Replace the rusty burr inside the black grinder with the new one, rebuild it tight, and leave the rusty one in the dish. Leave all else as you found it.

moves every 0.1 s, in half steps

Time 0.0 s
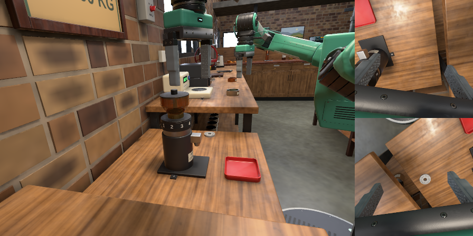C518 R573528470500600500439500421110e626488546 L506514355500600500439500421110e568477289

R504498500 L504498500
R504494500 L504494500
R502484500e498488500 L504484500e496486502
R502472502e498474500 L504470500e496472502
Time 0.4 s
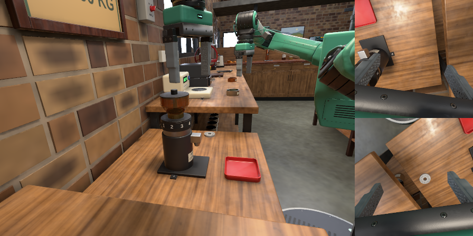C518 R573526470501600500439500421110e626486545 L506511355500600500439500421110e568476289

R504460502e500462500 L504458500e496462502
R504450500e500458498 L504450500e496458504
R504450500e498458498 L502450500e496458504
R504458500e498460498 L502456500e496460502
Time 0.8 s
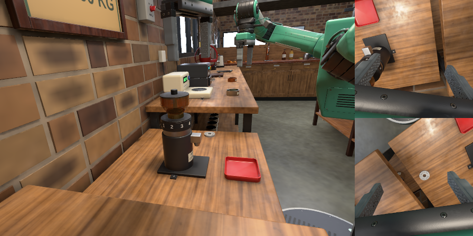C518 R573516470500600500439500421110e626477545 L506501355500600500439500421110e568467289

R502462500e498464500 L502460502e496462502
R502460500e498464500 L504460502e496462502
R504460500e498462500 L504458500e498462500
R504460500e498462500 L504458500e498460500
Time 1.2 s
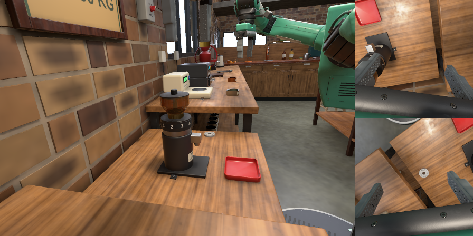C518 R573507470501600500439500421110e626468545 L506492355500600500439500421110e568458289

R504458500e498460500 L504458500e496460502
R502458500e498460500 L504458500e496460502
R502460502e498462500 L504460500e496460502
R504458502e498462500 L504458500e496460502
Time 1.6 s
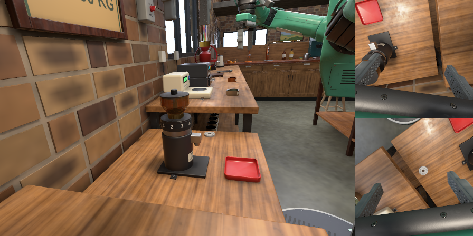C518 R573498470501600500439500421110e626459545 L506483355500600500439500421110e568449289

R504462500e498462500 L504460500e496462500
R504472500e498468500 L504470500e496466500
R504486500e498484500 L502486500e496480500
hold
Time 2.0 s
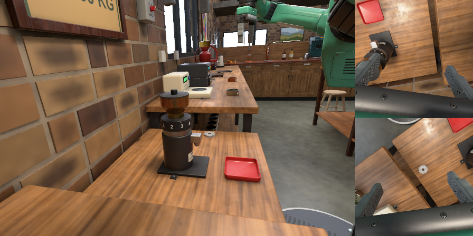C518 R573493470501600500439500421110e626453546 L506479355500600500439500421110e568442289

hold
hold
hold
L506502510500510504500
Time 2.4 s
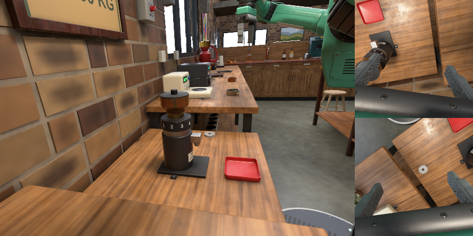C518 R573493470501600500439500421110e626453546 L506479356500600500438500421110e568442289

L508512520500522510500
L508526536500540516500
L507538552500558520500
L509550564496572524500
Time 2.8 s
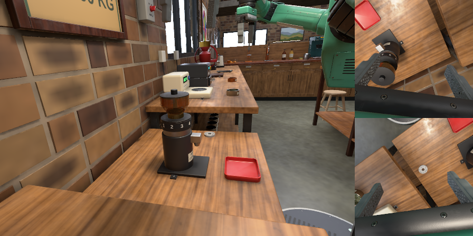C518 R573493470500600500439500421110e626453546 L507486365487599501415490448110e564448287

L511554570490580528500
L511556574486582530500
L509554572484580530500
L507550564482570528500
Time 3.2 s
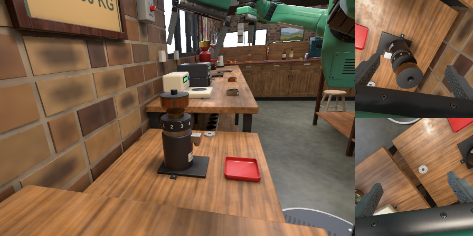C518 R573493470501600500439500421110e626453546 L508499381467594504406467509110e554459290

L507544558480562526500e456520524
L507542554478558524500e478452530
L507542554476558526500e490402544
L507542556474558526500e479404558
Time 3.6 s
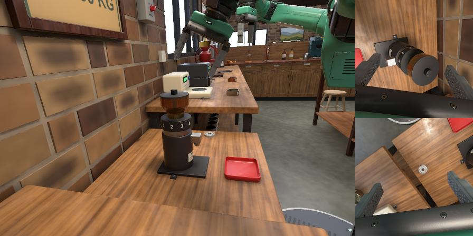C518 R573493470501600500439500421110e626453546 L509509393451587506429457555110e548450297

L505544558470558526500e461420576
L501550560466560528500e449426597
L499552562460560530500e441430623
L497556564454562534500
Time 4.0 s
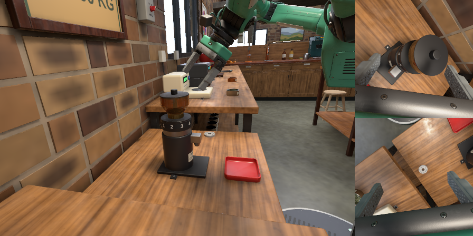C518 R573493470501600500439500421110e626453546 L509521407436577508473468591110e538433319

L495556564454558532500e432464657
L491552556456552530500e433512629
L488540538464540524500e445542579
L486524518478524516500e466544534
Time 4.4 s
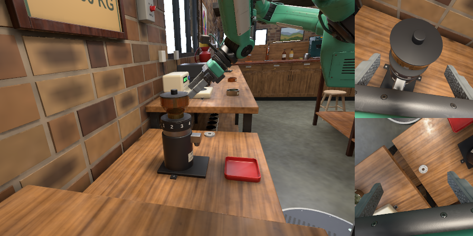C518 R573493470501600500439500421110e626453545 L507532418425566510511496599110e524433346

L490510506488512510500e480530512
L498500500e492514502
L502498500
hold
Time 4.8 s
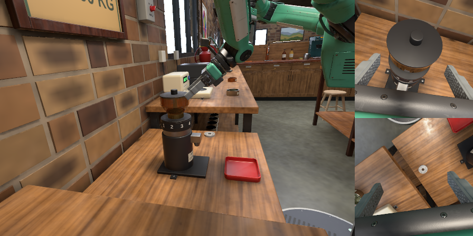C518 R573493470500600500439500421110e626453545 L506533418424564511514500599110e522437347

hold
hold
hold
L504494498
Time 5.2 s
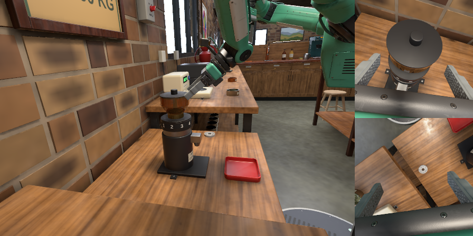C518 R573493470501600500439500421110e626453545 L505533418424564511514500599110e522437347

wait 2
L504498500
hold
L498500500
L482502502
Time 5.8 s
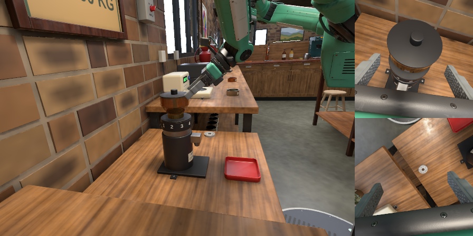C518 R573493470501600500439500421110e626453545 L505533418424564511514500599110e522437346

L468508502
L464516502
L466524504
L468526506
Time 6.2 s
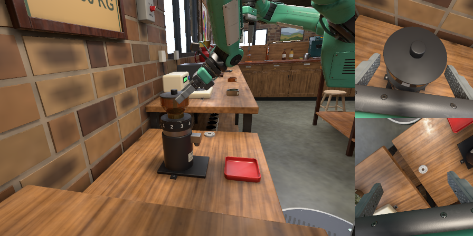C518 R573493470500600500439500421110e626453545 L497537419424564511514500599110e521439346

L472524506
L482518502
L490510502
hold
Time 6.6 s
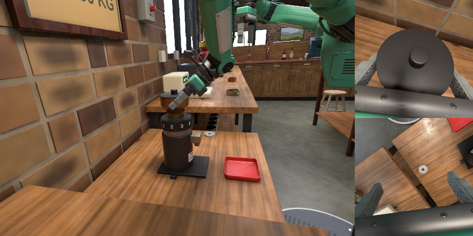C518 R573493470501600500439500421110e626453545 L492541420424564511514500599110e519442348

L502498500
hold
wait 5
L512492500498500500500
L520484500
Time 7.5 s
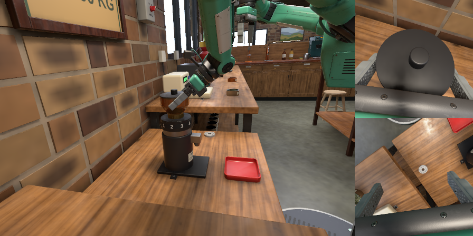C518 R573493470501600500439500421110e626453545 L493541419424564511514500599110e519442348

L534470498
L546460494
L550456495e514480488
L548458495500500498500
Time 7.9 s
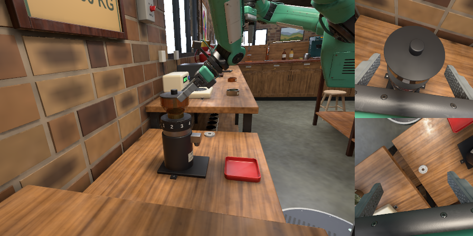C518 R573493470501600500439500421110e626453545 L501534418424564510514501599110e522437346

L544454488498500484500
L538448480496500472500
L536444470494500466500
L534446464494500464500e555486413
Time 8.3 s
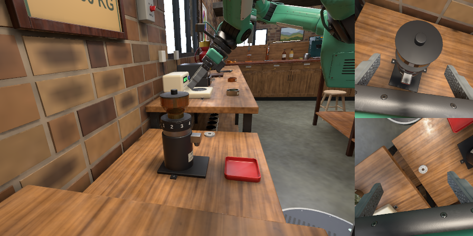C518 R573493470501600500439500421110e626453545 L510523414437577508514501599110e532430332

L528452464496500464500
L524460462496500464500
L522470466494500466500
L518482474494500470500
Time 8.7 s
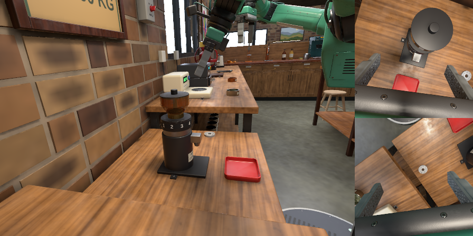C518 R573493470501600500439500421110e626453546 L515514406460591506514500599110e541433315

L510490486496500482500
hold
L504498498
L504498498500498500500
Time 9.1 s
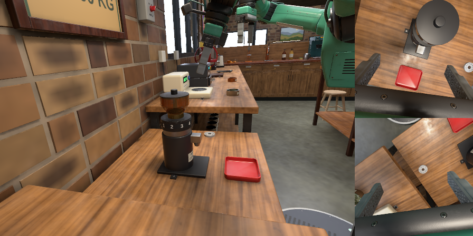C518 R573493470501600500439500421110e626453546 L516513404468595504514500599110e542434313

hold
hold
hold
L502496498
L500496492500498502500
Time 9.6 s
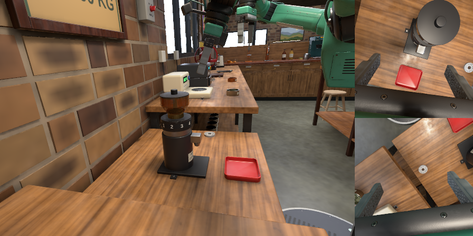C518 R573493470501600500439500421110e626453546 L516513403468595504514500599110e542435312

L498496488500496502500
L496496484502494500500
L494494482502492500500e508508484
L494494478502492502500e512506484
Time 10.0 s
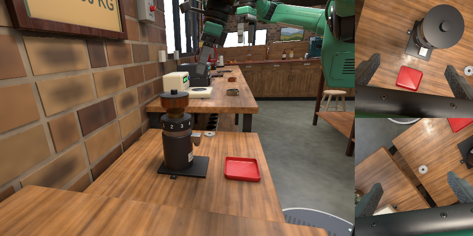C518 R573493470501600500439500421110e626453546 L514513400467594504509499600110e544437308

L494494476502492502500e514510478
L496496474502490500500e512516476
L494496472504490500500e512524476
L494498472504490500500e514526472
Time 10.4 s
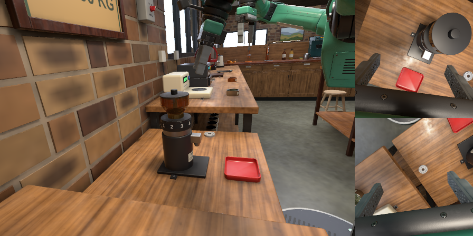C518 R573493470500600500439500421110e626453546 L512512394467594504502497600110e547442302

L496500472504490500500e514526474
L498502472504490500500e512530474
L498504474504490500500e510538472
L500506478506490498500e508542476
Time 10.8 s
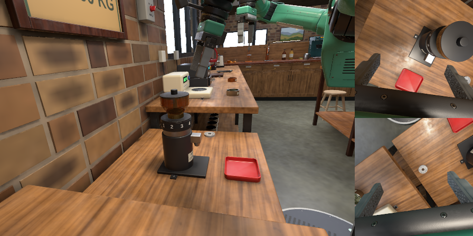C518 R573493470500600500439500421110e626453546 L511513388467594505494493600110e551449296

L502508482506490498500e506546476
L502510486506492498500e502548482
L504512492504494496500e494554486
L506514498504496496500e490556490
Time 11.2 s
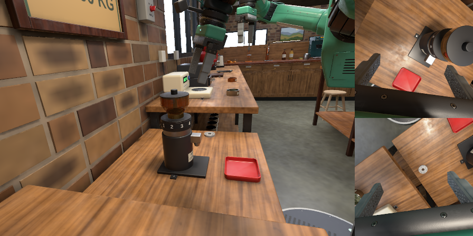C518 R573493470500600500439500421110e626453546 L511516385469595508488488599110e552459291

L506514502506498496500e490558494
L508512508506498496500e486562496
L510512514504500496500e478558506
L510512520504502498500e476552510
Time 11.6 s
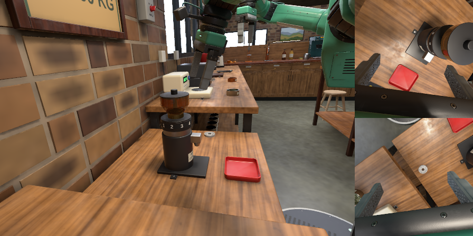C518 R573493470500600500439500421110e626453546 L512519386472595511486484598110e549471290

L508510524504504498500e472552516
L508506528502506498500
L510506532500506500500
L510504532500508500500
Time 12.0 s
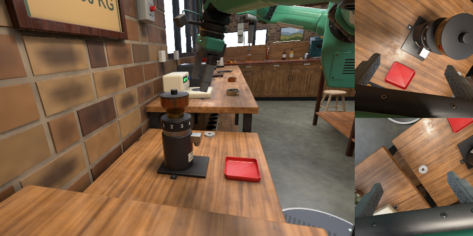C518 R573493470500600500439500421110e626453546 L513522392474595514490483598110e543481294

Re498504500 L510500534500508502500e466526530
L510496534498508504500e462518534
L510492538496510504500e458514538
L510492536496510504500e462506536
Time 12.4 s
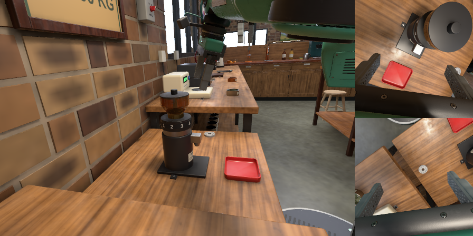C518 R573493470500600500439500421110e626453546 L514522400473595514497484599110e536485301

L508490532496510506500e468502534
L508486528494510508500e468498534
L508486526494508508500e470492534
L506486524494506508500e472488532
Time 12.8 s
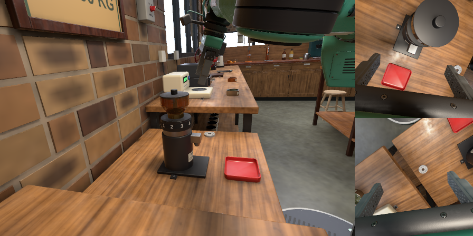C518 R573493470501600500439500421110e626453546 L515520406469594513504488599110e529484309

Re500502500 L504486522494506508500e476486530
Re500504500 L504484518494508508500e480484528
L504484516494506508500e482484528
L504484514494504508500e484480524
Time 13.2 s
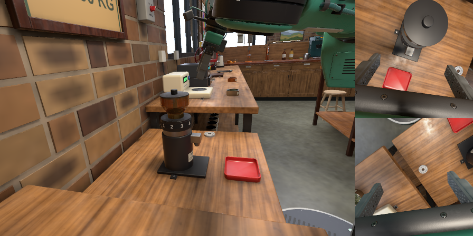C518 R573493470501600500439500421110e626453546 L516517411464593510510493599110e524481315

L504486512494504506500e486480522
L502488510494504506500e488484518
L502488508496504506500e492484516
L502490506496502506500
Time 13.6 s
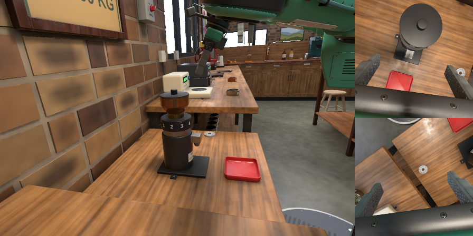C518 R573493470501600500439500421110e626453546 L515514413460591507513498599110e522477319

L504490504
L504494502498502502500
L502496502
hold
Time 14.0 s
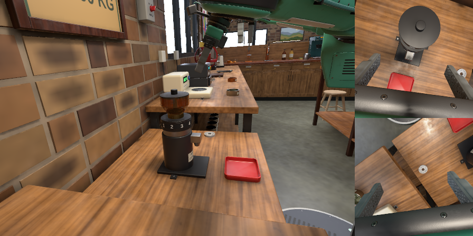C518 R573493470501600500439500421110e626453546 L515513413459591506514500599110e521476320

hold
hold
L500502502500498506500
L496510506502498512500
L490524510502500518500
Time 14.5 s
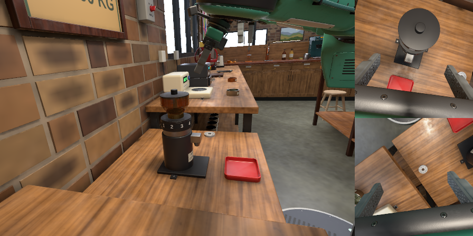C518 R573493470500600500439500421110e626453545 L514515414455589506513500599110e521476321

L482534510504500526500
L478540512504500532500e492516510
L476544512506500534500e492520512
L476542512506500532500e492524512
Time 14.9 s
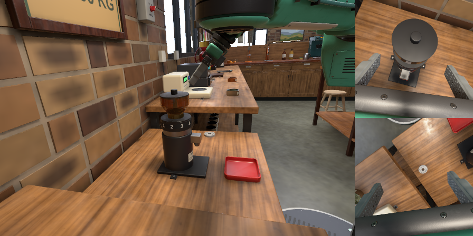C518 R573493470500600500439500421110e626452546 L509524417436576508513500599110e520480323

Re500508500 L480536508504500530500e494524514
L488522506502500522500
L494512502502500512500
L498504500502500506500
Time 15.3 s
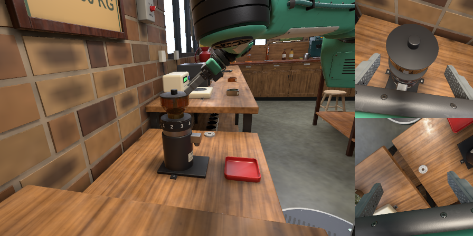C518 R573493470501600500439500421110e626453546 L505530418424565510513500599110e519484325

hold
hold
hold
L490510498
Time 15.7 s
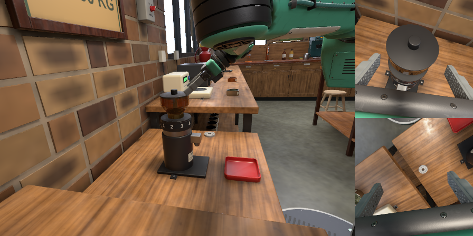C518 R573493470500600500439500421110e626453546 L505531418424564510513500599110e519484325

L476524496
L468530498500502500500
L464530502
L464530506
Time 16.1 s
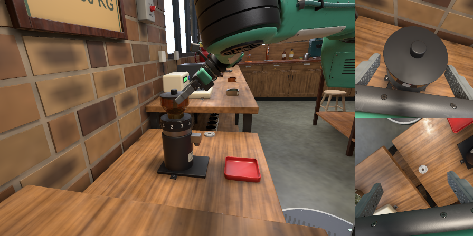C518 R573493470501600500439500421110e626453546 L497538417424564511514500599110e520486323

L466528508
L476520506
L488512502
L496502500500500500500
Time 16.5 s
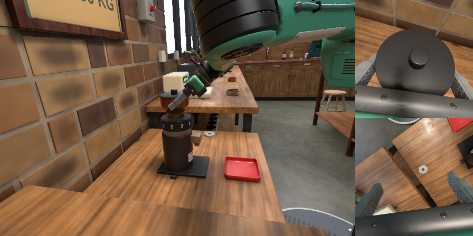C518 R573493470501600500439500421110e626453546 L491542418424564511514500599110e520488323

L502498500
hold
hold
L502498500500500500488
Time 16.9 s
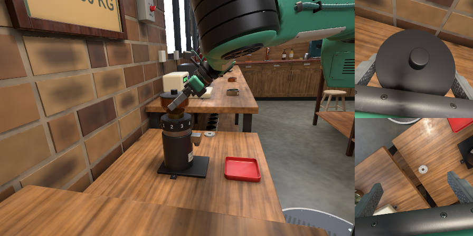C518 R573493470500600500439500421110e626453546 L491542418424564511514500599106e520488323

hold
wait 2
L502496500500500500494
L502490500
L504478502
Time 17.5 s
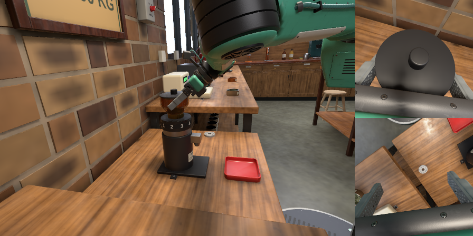C518 R573493470501600500439500421110e626453546 L491542418424565511514500599103e520488323

L504460500
L504446504
L508438526500496502500
L511440552500492502500e463478572
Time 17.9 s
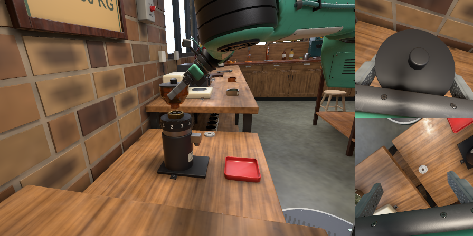C518 R573493470500600500439500421110e626453546 L492531420424564510513500599103e519485325

L513460576500490500500
L515484590500490500500
L517512590500490500500
L519530588500490500500
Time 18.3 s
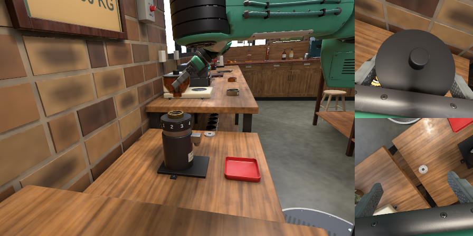C518 R573493470501600500439500421110e626453546 L494528439424564504505500600103e510484349

L517548578500490502500
L515562570500490502500
L513572558500490500500e497538582
L511582548500490500500e503542574
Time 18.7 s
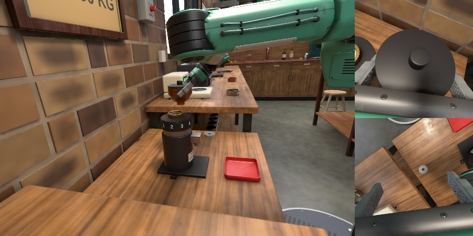C518 R573493470501600500439500421110e626453545 L497542455423564497496501600103e508491371

L510586538502490500500e507548560
L510590530502490500500
L508592522500490500500
L506592516500492500500
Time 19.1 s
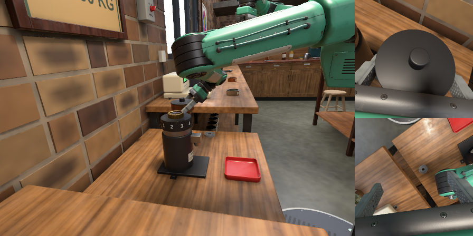C518 R573493470500600500439500421110e626453545 L498563462424564491488500599103e510503383

L506594510500492500500
L506592506500490500500
L506584504500490500500
L504574502500492500500
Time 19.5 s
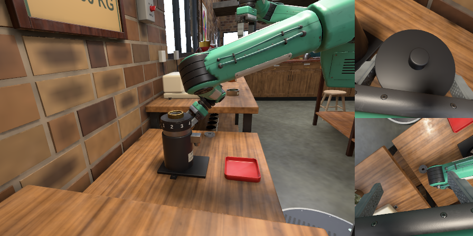C518 R573493470500600500439500421110e626453545 L499583464425564485481501598103e515515390

L504556500e514526516
L504540500
L502524498
L502514498
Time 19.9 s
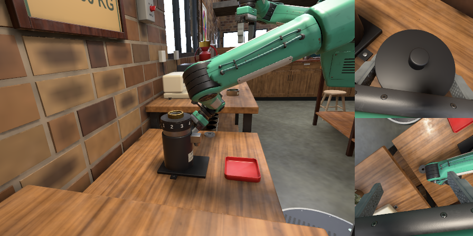C518 R573493470500600500439500421110e626453545 L499594464425564483479501598103e517520392

L502504500
hold
hold
L502504500500500498510
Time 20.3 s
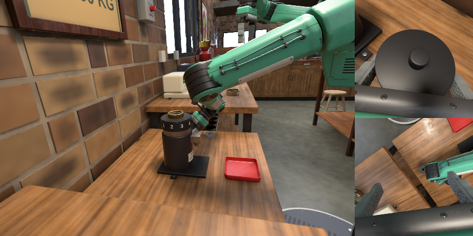C518 R573493470500600500439500421110e626453546 L499594464425564483479500598103e517520392

hold
hold
hold
L504494498
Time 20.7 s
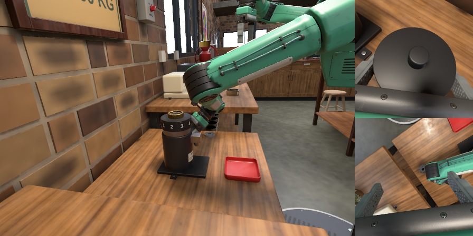C518 R573493470501600500439500421110e626453546 L499595464425564484479501598110e517520392

L512488500
L524478504
L546462510
L560444513500502498500
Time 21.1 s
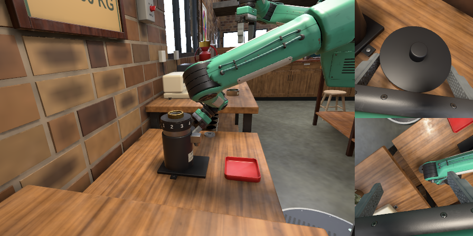C518 R573493470501600500439500421110e626453546 L504590465425564484479500598110e517519393

L548422505492510486500
L526406494484520472500
L510402480482526464500
L504404468482528464500e471426444
